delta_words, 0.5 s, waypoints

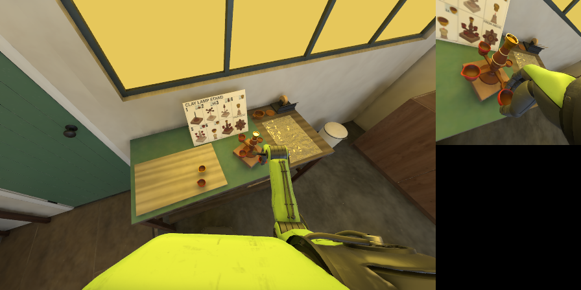R 246 702 385, -4 100 -9, 31 10 94, 36, tips 15 20 124, 23 72 125, 7 71 125, -10 43 56. Base. Camera 1674, 0 82 57, 100 0 0

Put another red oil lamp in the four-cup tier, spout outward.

R right 22 down 18 away 58 tipaway 1 cw 1 close 15t501511498i499494499m500494498r500500500 B500500500
